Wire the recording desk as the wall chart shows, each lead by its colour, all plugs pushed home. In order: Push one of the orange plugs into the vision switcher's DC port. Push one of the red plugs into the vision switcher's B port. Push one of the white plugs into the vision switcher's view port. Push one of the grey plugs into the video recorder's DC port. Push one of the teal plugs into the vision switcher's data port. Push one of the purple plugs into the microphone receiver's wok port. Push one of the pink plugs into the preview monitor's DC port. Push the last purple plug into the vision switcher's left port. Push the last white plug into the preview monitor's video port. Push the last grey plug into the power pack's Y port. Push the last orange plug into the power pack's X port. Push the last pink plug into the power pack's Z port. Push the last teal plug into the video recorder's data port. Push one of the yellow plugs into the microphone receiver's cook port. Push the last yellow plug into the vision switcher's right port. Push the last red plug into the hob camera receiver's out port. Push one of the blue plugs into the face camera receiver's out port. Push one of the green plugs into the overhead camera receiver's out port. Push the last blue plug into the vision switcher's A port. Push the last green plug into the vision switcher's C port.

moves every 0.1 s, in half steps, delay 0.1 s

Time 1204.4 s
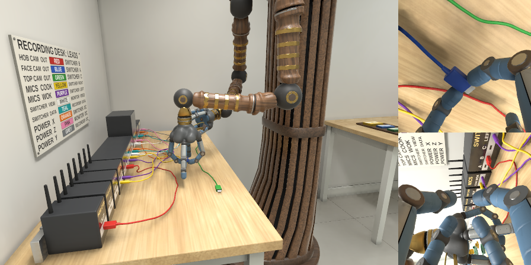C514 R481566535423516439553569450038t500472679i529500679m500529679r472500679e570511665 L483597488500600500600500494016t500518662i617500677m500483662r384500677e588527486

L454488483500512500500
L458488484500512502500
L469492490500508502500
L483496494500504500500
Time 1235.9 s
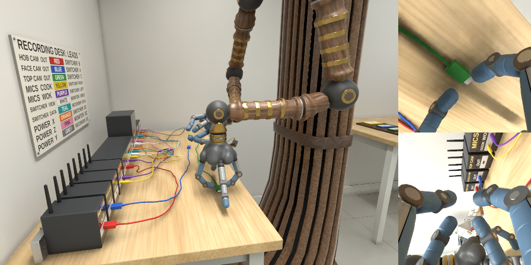C514 R492565494425516436555569453038t500471679i529500679m500529679r471500679e556506630 L515607449501600500600500507031t500525663i644500659m500474663r354500658e618523450

L502516498
L502508498
hold
Lt500498500i502500498m499502500
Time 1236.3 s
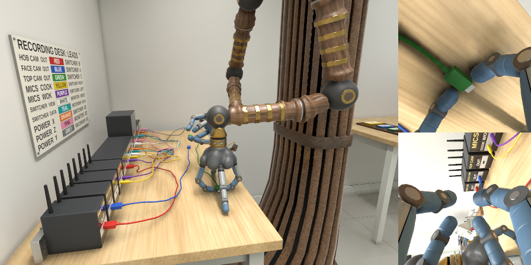C514 R492565494425516436555569453038t500471679i529500679m500529679r471500679e556506630 L515610449500600500600500507031t500525662i644500659m501475663r354500658e618523450

Lt500496500m499505500
hold
Lt500496501m500504501
Lt500496501m500504501
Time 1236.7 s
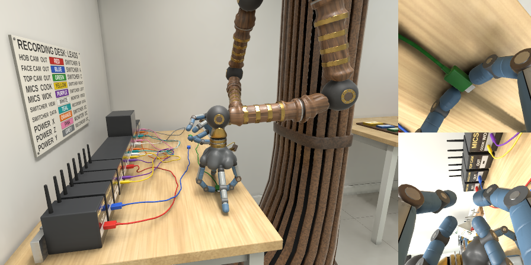C514 R492565494425516436555569453038t500471679i529500679m500529679r471500679e556506630 L515610449500600500600500507023t500521662i643500660m500479662r354500658e618523450

Lt500496501m500504501
Lt500500501m500502500
Lt500499499i502500498m500503498r501500500
Lt500497497i498500502m500506496r504500504
Li493500505r507500506
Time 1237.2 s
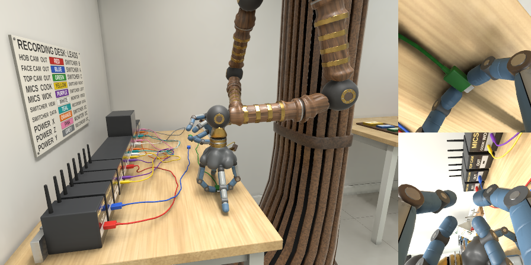C514 R492565494425516436555569453038t500471679i529500679m500529679r471500679e556506630 L515610449500600500600500507018t500519663i643500660m500481663r355500658e618523450

Lt500496498i491500507r508500506
Li492500506r508500506
Li493500505r508500506
hold
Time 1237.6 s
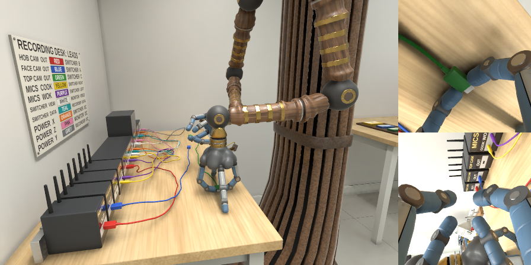C514 R492565494425516436555569453038t500471679i529500679m500529679r471500679e556506630 L515610450500600500600500507017t500518662i637500665m500482662r362500664e618523450

Li494500504r508500506
hold
hold
L502500498i495500503r508500506
L504492499
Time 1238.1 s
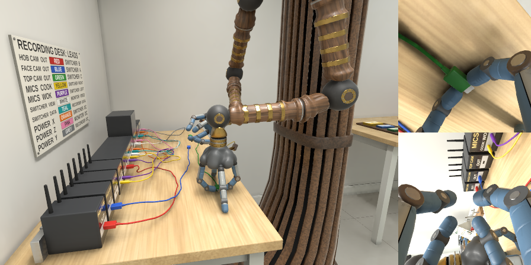C514 R492565494425516436555569453038t500471679i529500679m500529679r471500679e556506630 L515610450499600501600500507017t500518663i634500668m500482663r364500666e618523450

L504486499
L502482498
L502476498
L500468500
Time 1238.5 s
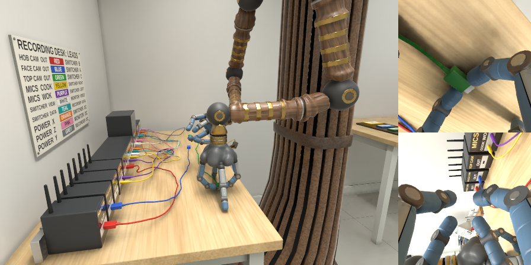C514 R492565494425516436555569453038t500471679i529500679m500529679r471500679e556506630 L515606449500600500600500507017t500518663i624500674m500482663r371500671e619523450

L502466500
L502468500
L502480498
hold
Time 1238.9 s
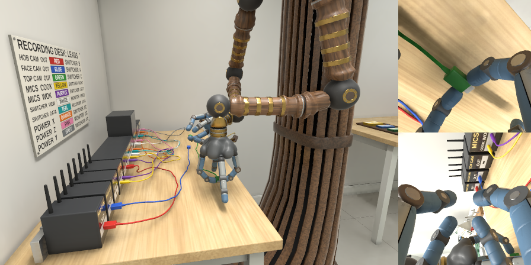C514 R492565494425516436555569453038t500471679i529500679m500529679r471500679e556506630 L515599450499600500600501507017t500518663i623500675m500482663r371500671e619523450

hold
hold
L487498494500504500500t500496497i506500496m501507496r499500499
L470494486500508500500t500494496m501509494
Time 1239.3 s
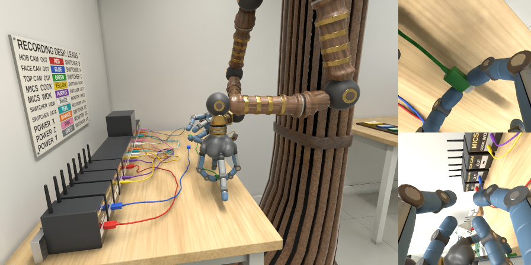C514 R492565494425516436555569453038t500471679i529500679m500529679r471500679e556506630 L515599449500600500600500507017t500518663i623500675m500482663r371500671e619523450

L455490481500510500500
L447490478500512500500m500509494r498500498
L444490475500512500500
L444490475500512500500
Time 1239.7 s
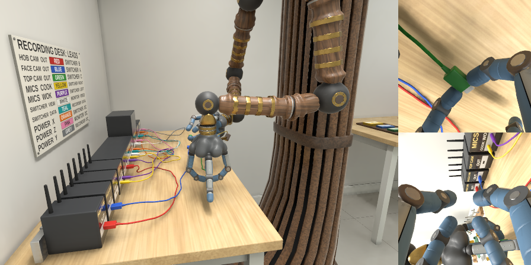C514 R492565494425516436555569453038t500471679i529500679m500529679r471500679e556506630 L503597444500600500600500498016t500517662i624500674m500482662r376500674e607526448

L444488475500514500500
L445488476500514500500
L457492480500510500500
L470494486500506502500
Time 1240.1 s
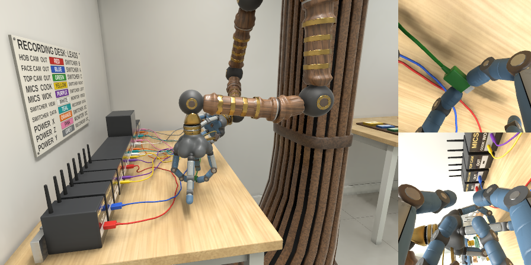C514 R492565494425516436555569453038t500471679i529500679m500529679r471500679e556506630 L492595440500600500599500489016t500517662i624500674m500482662r377500675e597527447

L487496494
L498496498
L502498498500500500500
hold
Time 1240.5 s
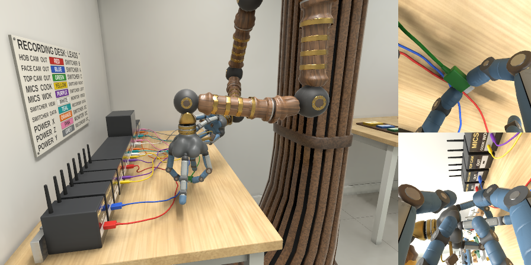C514 R492565494425516436555569453038t500471679i529500679m500529679r471500679e556506630 L489595439500600500599500487016t500517662i624500674m500482662r377500675e593528446

hold
B500500508
B500500522
B500500538
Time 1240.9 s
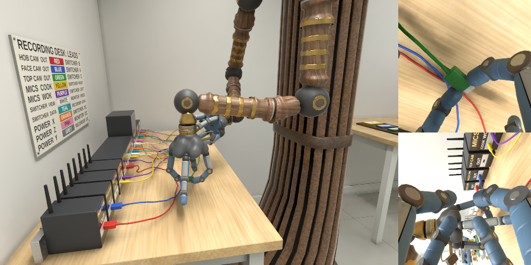C514 R493565492426516434556569454038t500471679i529500679m500529679r471500679e555506630 L490595437500600500599500489016t500517662i624500674m500482662r377500675e593528446

B501500551
L502500499 B501500561
B501500567
B500500570
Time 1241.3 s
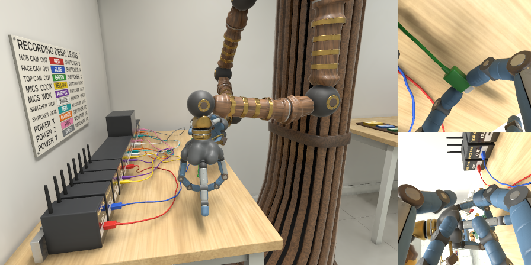C514 R497565473440516422563569465038t500471679i529500679m500529679r471500679e532506620 L505595418500600500600500508016t500517662i624500674m500482662r377500675e605528447

B500500569
B500500564
B501499556
B501499544
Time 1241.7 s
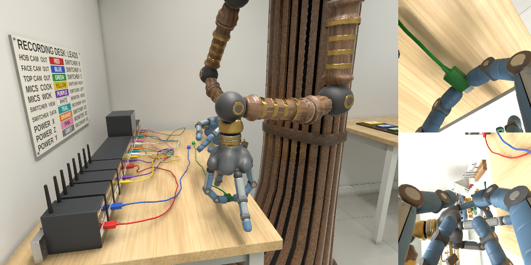C514 R506565455456516412569569478038t500471679i529500679m500529679r471500679e511506605 L524595403500600500596500527016t500517662i624500674m500482662r377500675e617528450

B500500530
B500501514
hold
hold
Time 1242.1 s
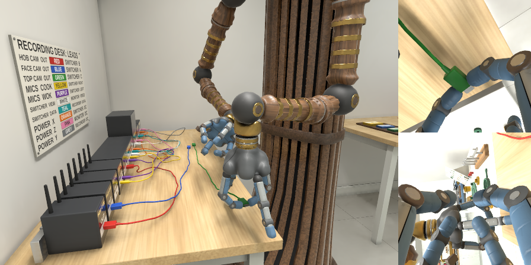C514 R509565450461516409570569482038t500471679i529500679m500529679r471500679e506506600 L530595399500600500595500532016t500517662i624500674m500482662r377500675e620528452

hold
L500490500497506508500
L498482499496512515500t500494496m499509494
L497476500498516523500
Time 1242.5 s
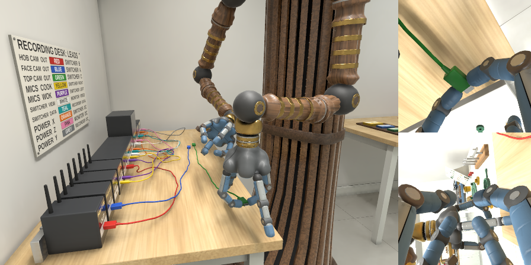C514 R509565450461516409570569482038t500471679i529500679m500529679r471500679e506506600 L529593399495600498596505528016t500517662i624500674m500482662r377500675e623527453

L494472501496520529500
L495470504497522530500
L495472504497522530500
L492474504499522532500
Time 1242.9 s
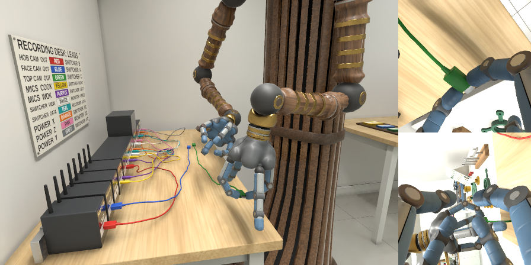C514 R509565450461516409570569482038t500471679i529500679m500529679r471500679e506506600 L527587399473596499596527512016t500517662i624500674m499482662r377500675e632526458

L490474507502522531500
L490476507502522531500
L487478508503522532500
L487478510505522531500
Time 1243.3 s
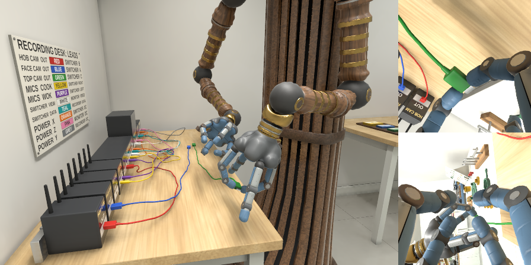C514 R509565450461516409570569482038t500471679i529500679m500529679r471500679e506506600 L523581401452588507588548496016t500517662i624500674m499482662r377500675e638524462

L486478512506520532500
L485482514509520532500
L485484514510522530500
L482484514510522530500
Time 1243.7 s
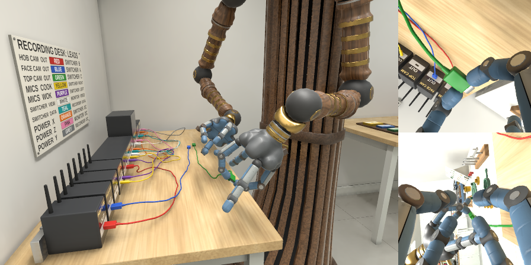C514 R509565450461516409570569482038t500471679i529500679m500529679r471500679e506506600 L519577404438576518575565488016t500517662i624500674m499482662r377500675e639524462

L481484516510522530500
L481486519513520530500
L480488520514520528500
L480488520515522526500
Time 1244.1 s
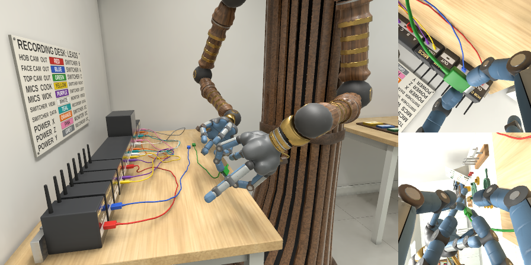C514 R509565450461516409570569482038t500471679i529500679m500529679r471500679e506506600 L514573409426557537555582483016t500517662i624500674m499482662r377500675e636525459

L479490522518522526500
L475490524518520526500
L475492524518520526500
L475494527521522525500
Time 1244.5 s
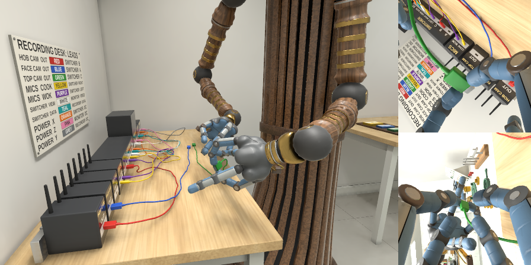C514 R509565450461516409570569482038t500471679i529500679m500529679r471500679e506506600 L508571415425536555535593488016t500517662i624500674m499482662r377500675e628527453

L474496528522522524500
L473496530522520521500
L473496530523520519500
L473498533524520518500
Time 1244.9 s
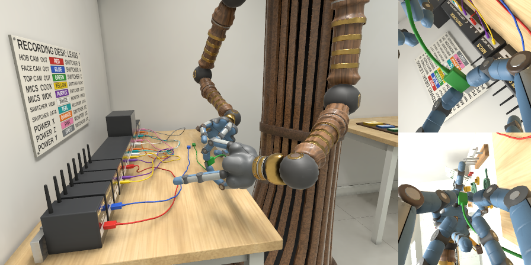C514 R509565450461516409570569482038t500471679i529500679m500529679r471500679e506506600 L503569421429515569519598498016t500517662i624500674m499482662r377500675e619528448

L472500534524520518500
L477500528519516514500
L484500518513512510500
L494500511
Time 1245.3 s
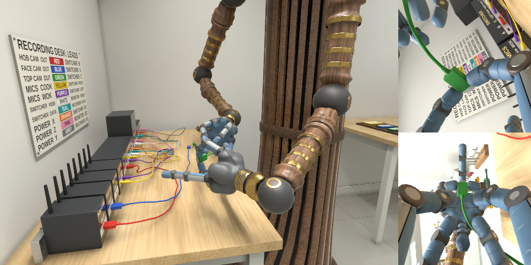C514 R509565450461516409570569482038t500471679i529500679m500529679r471500679e506506601 L497569427438495578508599513016t500517662i624500674m499482662r377500675e607527440

hold
hold
hold
hold
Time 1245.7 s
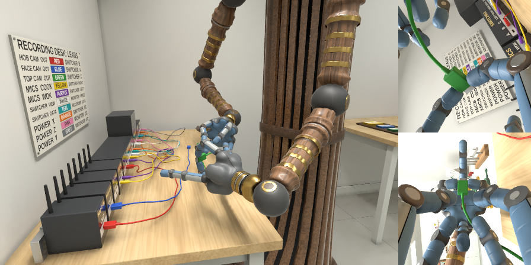C514 R509565450461516409570569482038t500471679i529500679m500529679r471500679e506506601 L497569428440493579507599514016t500517662i624500674m499482662r377500675e604527439

hold
hold
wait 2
R498500489
R492502474
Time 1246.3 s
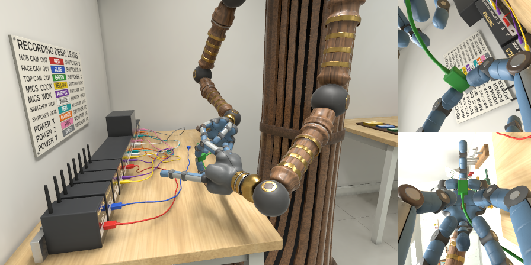C514 R509565450461516409570569482038t500471679i529500679m500529679r471500679e506506600 L497569428440493579507599514016t500517662i624500674m499482662r377500675e604527439

R487502460500500497500
R486502455 L503500500502500501500
R485502454500498497500
R487504458
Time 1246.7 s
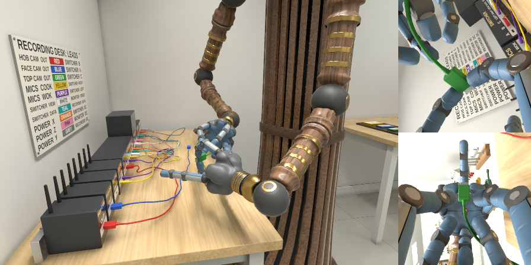C514 R505566441461516409571568482038t500471679i529500679m500529679r471500679e508510594 L497569428440493579507599514016t500517662i624500674m499482662r377500675e604527439

R489504467
R490502473t500502500i498500500m500498500r502500500
R491502476t500504498i495500498m500496498r504500498
R492502477t500502500i498500500m500498500r502500500
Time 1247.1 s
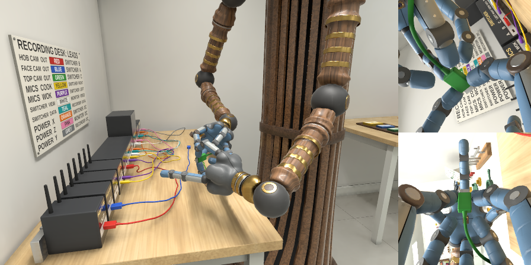C514 R503567434462516409572567482038t500472679i529500679m500529679r472500679e509512590 L497569428440493579507599514016t500517662i624500674m499482662r377500675e604527439

R498502486
hold
L502498501
hold
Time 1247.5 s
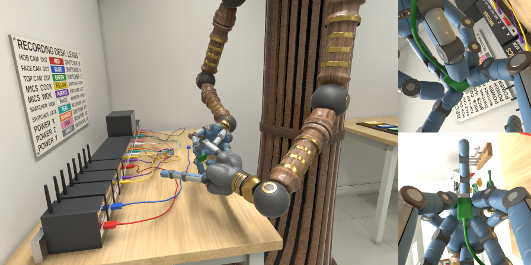C514 R502567431462516409572567482034t500474679i527500679m500527679r473500679e510514588 L497569428440493579507599514016t500517662i624500674m499482662r377500675e604527439

hold
R502500501t500503500i497500500m500498500r502500500
Rt500505500i492500500m500492500r508500500
R502500501t500505500i494500500m500490500r510500500
Rt500505500i493500499m500495500r505500500
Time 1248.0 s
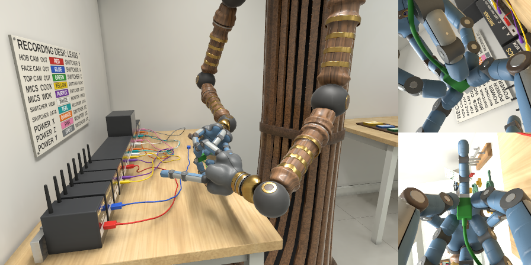C514 R501568431462516409572567482026t500477679i524500680m500523679r477500679e510514588 L497569428440493579507599514016t500517662i624500674m499482662r377500675e604527439

Rt500505499i492500498m500500499r500501499
Rt500503498i493500497m500495497r506501497
Rt500506497i489500495m500489495r512500495 Lm501510494
hold
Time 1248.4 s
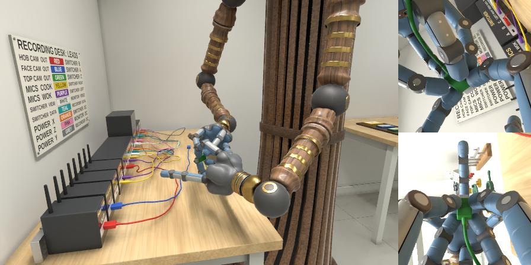C514 R501568431462516409572568482022t500480679i521499680m500521679r479500679e510514588 L497569428440493579507599514016t500517662i624500674m500482662r377500675e604527439

R499498504
R497498508i492502496
Rt500504498i494502497m499491497r508500496e490496500
Rm499492497r507500497
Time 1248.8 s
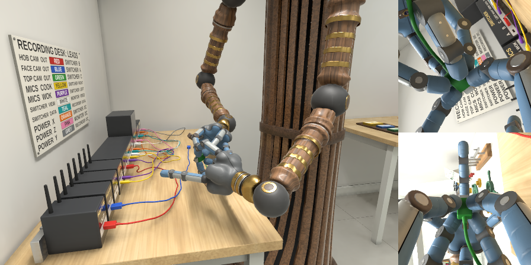C514 R501568432462516409572567482020t500481679i518498679m501520679r481500679e510513589 L497569428440493579507599514016t500517662i624500674m500482663r377500675e604527439

Ri495502498
hold
Ri495502497m500491496r509500496 Lt500496497i504500497m500508495r495500497
Rt500504498i494502497 Lt500499499i502500499m500503498r498500499
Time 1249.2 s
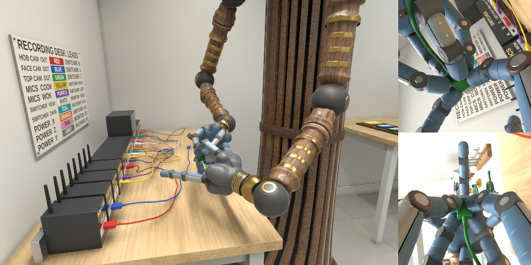C514 R501568432462516409572567482020t500481679i518498679m500520680r480500680e508513589 L497569428440493579507599514016t500517662i624500674m500482663r377500675e604527439

Lt500501500i501500500m500499500r499500500
Rt500503499i496502499m500493497r507500497 Lt500501500r501500500
Lt500502500m500498500
Ri496502498 Lt500502499i499500500m500498499
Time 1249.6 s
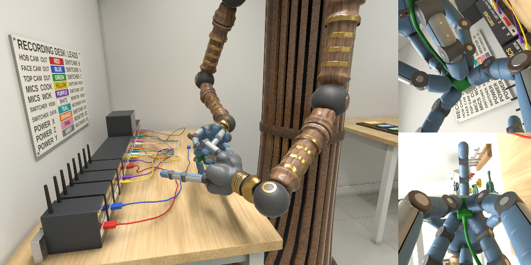C514 R501568432462516409572567482020t500481679i518498679m501520680r481500680e508513589 L497569428440493579507599514020t500519663i624500674m500480663r378500675e604527439

Rm499492496 Lt500506499i507500495m500494499r492500495
Lt500506500i514500490r486500491
Li516500489r484500489
Lt500502501i514500489r487500490
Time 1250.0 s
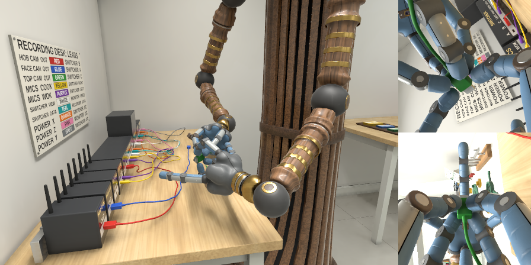C514 R501568432462516409572567482020t500481679i518498679m500520680r480500680e508513589 L497569428440493579507599514031t500525662i632500668m500475662r368500669e604527439

Li510500492r490500492
Lr493500494
L504498498
L511500488i501500499
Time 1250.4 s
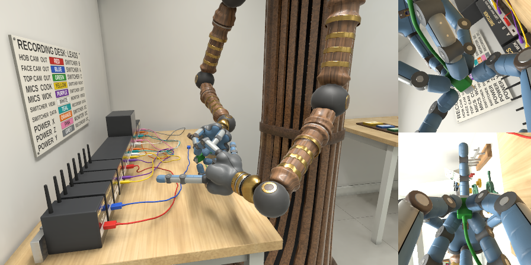C514 R501568432462516409572567482020t500481679i518498679m500520680r480500680e508513589 L497569428440493579507599514033t500526663i645500658m500474663r356500659e604527439

R499500502502500501500 L521500475r497500497
R491502506508502506500 L531502458498500496500i501500499
R480506510516506509500 L539504444493500492500
R471510516522508514500 L543504435489498484500
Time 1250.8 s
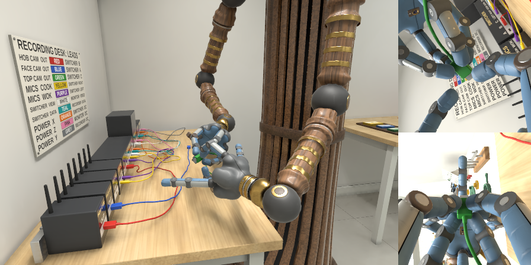C514 R499568433461519410570570484020t500481679i518498679m500520680r480500680e509513589 L502569421439495579509599513033t500526663i646500658m500474663r357500660e604527437

R464512518527508517500 L542506434483494475500r496500496
R460514517531508518500e494500498 L538510439480492470500
R461516516531508518500e487500490 L535512446479492472500
R462516514531510518500e489504484 L532514454480490473500r497500497
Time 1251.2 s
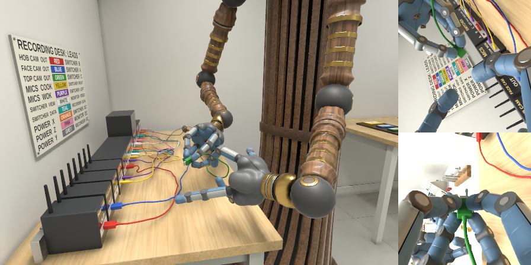C514 R490572436452531418559580496020t500481679i518498679m500520680r481500680e510513591 L510572407436516576527596502033t500526663i646500658m500474663r357500660e606527437

R462514511531510518500 L530516460480488473500
R463514510531510518500t500504498i495502498r508500497 L528516466477488473500
R461514509530510520500m500492497 L525516469476488475500r497500497
R462516507530510520500e527520473 L520514473477486478500
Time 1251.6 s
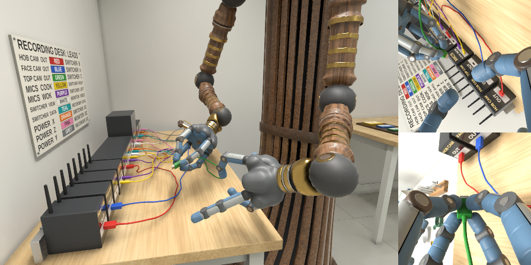C514 R481576439442542430548587512020t500481679i518498679m500520680r481500680e508514587 L516577398436541565546588490033t500526663i646500658m500474663r358500661e611527440

R464516505531510518500r508500496e540524470 L519512477475486479500
R465514504531510518500 L518510479474486478500r497500497
R463514503531510518500 L517508480474484478500
R463516500531510518500 L514504481474482481500r497500497
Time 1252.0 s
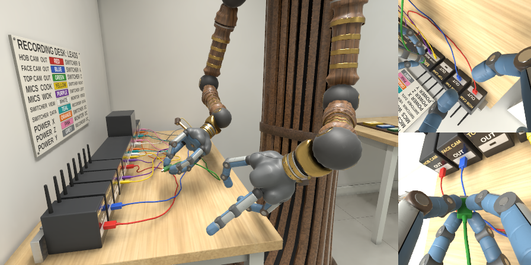C514 R472580441431547445536588530020t500481679i518498679m500519680r481500680e514518580 L520580391438562549562576481033t500526663i646500658m500474663r359500662e616528445

R462516497530510520500 L514502481475482484500r497500497
R462516497530510520500 L516498482475480484500r497500497
R465516497531510518500 L516494482475478484500r497500497
R466516495530510517500e545520439 L521492481476476485500r497500497
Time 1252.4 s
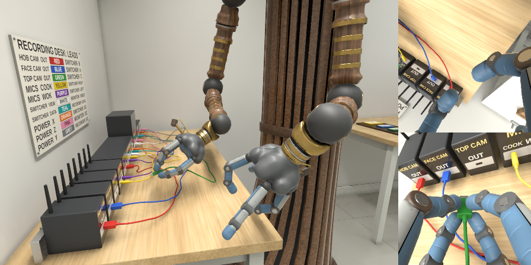C514 R463584441421548461527584548020t500481679i518498679m500519680r481500680e519522570 L524581386443577527574563477033t500526663i646500658m500474663r362500664e623527451

R463516493529508519500e553520435 L527492477479476485500
R462514491530508520500 L529492474481474486500r495500496
R463516490530510520500 L533492469481472486500r494500495
R458520486527508517500 L538492469484472485500
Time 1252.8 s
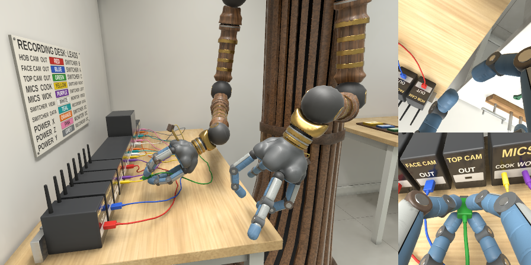C514 R453588439412542480519572567020t500481679i518498679m500519680r481500680e531527551 L531580378450587501586549485033t500526663i646500658m500474663r361500664e632526458

R452524484522506514500 L542492464485470486500r495500496
R455524487513504510500 L546492462485470486500r495500496
R462520491 L545492463484470488500r495500496
R470516497 L536490472487476490500r496500496
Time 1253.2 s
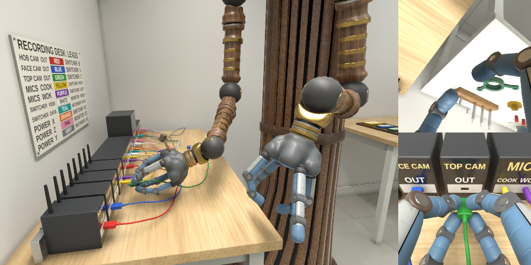C514 R444593436408538487516565574020t500481679i518498679m500519680r481500680e538527539 L539579370460590483591541498033t500526663i646500658m500474663r357500661e634525461

R478510499 L526492482492484494500
R489504502 L514494491495492496500r497500497
Rt500503498m500492496r506499497 Lr497500497
hold
